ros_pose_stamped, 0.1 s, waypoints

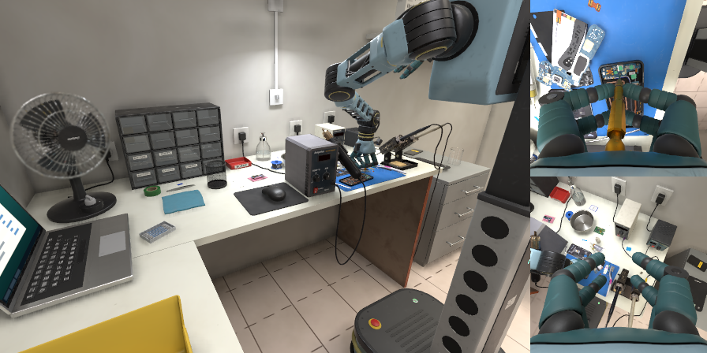R 470 -222 1169, 58 27 -77, 42 -91 0, 35, tips 19 -26 131, 19 26 131, -19 26 131, -19 -26 131. L 419 -6 788, 0 0 -100, -100 3 0, 5, tips 19 10 109, 19 -11 109, -19 -6 107, -19 6 107. Base. Camera -353 844 1214, 82 -41 -39, -46 -89 -2
right_pose: {position: {x: 0.4698, y: -0.2217, z: 1.1685}, orientation: {x: -0.918, y: -0.202, z: -0.332, w: 0.075}}
right_gripper: {position: 0.0348}
right_thumb: {thumb_x: 0.0186, thumb_y: -0.0255, thumb_z: 0.1310}
right_index: {index_x: 0.0186, index_y: 0.0255, index_z: 0.1310}
right_middle: {middle_x: -0.0186, middle_y: 0.0256, middle_z: 0.1309}
right_ring: {ring_x: -0.0186, ring_y: -0.0260, ring_z: 0.1309}
left_pose: {position: {x: 0.4194, y: -0.0061, z: 0.7880}, orientation: {x: 0.695, y: -0.719, z: -0.001, w: 0.001}}
left_gripper: {position: 0.0047}
left_thumb: {thumb_x: 0.0186, thumb_y: 0.0103, thumb_z: 0.1088}
left_index: {index_x: 0.0186, index_y: -0.0106, index_z: 0.1089}
left_middle: {middle_x: -0.0186, middle_y: -0.0058, middle_z: 0.1073}
left_ring: {ring_x: -0.0186, ring_y: 0.0057, ring_z: 0.1069}
base: {forward: 0.0000, left: 0.0000, turn_left: 0.000}

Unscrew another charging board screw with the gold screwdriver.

right_pose: {position: {x: 0.4700, y: -0.2220, z: 1.1690}, orientation: {x: -0.918, y: -0.202, z: -0.333, w: 0.075}}
right_gripper: {position: 0.0344}
right_thumb: {thumb_x: 0.0186, thumb_y: -0.0253, thumb_z: 0.1309}
right_index: {index_x: 0.0186, index_y: 0.0256, index_z: 0.1309}
right_middle: {middle_x: -0.0186, middle_y: 0.0256, middle_z: 0.1310}
right_ring: {ring_x: -0.0186, ring_y: -0.0267, ring_z: 0.1308}
left_pose: {position: {x: 0.4076, y: -0.0087, z: 0.7865}, orientation: {x: 0.891, y: -0.453, z: -0.002, w: 0.001}}
left_gripper: {position: 0.0000}
left_thumb: {thumb_x: 0.0186, thumb_y: 0.0053, thumb_z: 0.1053}
left_index: {index_x: 0.0186, index_y: -0.0029, index_z: 0.1034}
left_middle: {middle_x: -0.0186, middle_y: -0.0010, middle_z: 0.1036}
left_ring: {ring_x: -0.0186, ring_y: 0.0007, ring_z: 0.1032}
base: {forward: -0.0002, left: 0.0002, turn_left: 0.000}
